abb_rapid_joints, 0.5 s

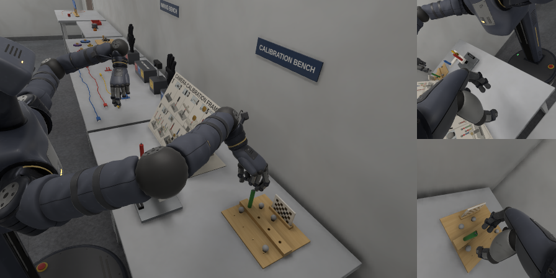R joints 123 34 -124 82 82 -88 101, 634 -303 134, 0 0 -100, 50 -87 0, 38, tips 14 20 125, 24 74 125, 7 74 125, -10 40 66, -21 39 60. L joints 110 75 -89 101 137 -101 -73, 386 328 171, 0 0 -100, 35 94 0, 46, tips 15 -16 125, 24 -77 125, 6 -77 125, -10 -41 66, -21 -39 60. Torso joints 541. Base. Camera 192 -737 683, 44 70 -55, 87 -49 8
T_ROB_R: MoveAbsJ [122.8,33.9,-123.5,81.8,82.2,-87.9,101.1], vmax, fine, tool0;
T_ROB_R: g_MoveTo 38.4;
T_ROB_R: Set_thumb [14.5,20.2,124.6];
T_ROB_R: Set_index [23.7,73.6,125.1];
T_ROB_R: Set_middle [6.7,73.6,125.2];
T_ROB_R: Set_ring [-9.6,39.9,66.4];
T_ROB_R: Set_little [-21.4,39.0,59.8];
T_ROB_L: MoveAbsJ [110.4,74.9,-88.5,100.7,137.2,-101.3,-72.7], vmax, fine, tool0;
T_ROB_L: g_MoveTo 46.0;
T_ROB_L: Set_thumb [14.6,-16.3,124.7];
T_ROB_L: Set_index [24.0,-77.4,125.1];
T_ROB_L: Set_middle [6.4,-77.2,125.3];
T_ROB_L: Set_ring [-10.0,-40.5,66.1];
T_ROB_L: Set_little [-21.1,-39.3,59.6];
Set_torso [540.7];
Set_base [0.0,0.0,0.0];

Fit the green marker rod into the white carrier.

T_ROB_R: MoveAbsJ [120.2,32.9,-123.5,77.7,81.3,-86.1,99.2], vmax, fine, tool0;
T_ROB_R: g_MoveTo 38.7;
T_ROB_R: Set_thumb [14.6,20.3,124.6];
T_ROB_R: Set_index [23.8,74.5,125.2];
T_ROB_R: Set_middle [6.7,73.7,125.1];
T_ROB_R: Set_ring [-9.6,39.8,66.4];
T_ROB_R: Set_little [-20.9,39.3,59.2];
T_ROB_L: MoveAbsJ [110.4,74.9,-88.5,100.6,137.2,-101.4,-72.7], vmax, fine, tool0;
T_ROB_L: g_MoveTo 46.1;
T_ROB_L: Set_index [24.0,-77.5,125.1];
T_ROB_L: Set_middle [6.4,-77.1,124.9];
T_ROB_L: Set_ring [-10.1,-40.8,66.0];
T_ROB_L: Set_little [-21.4,-39.3,58.9];
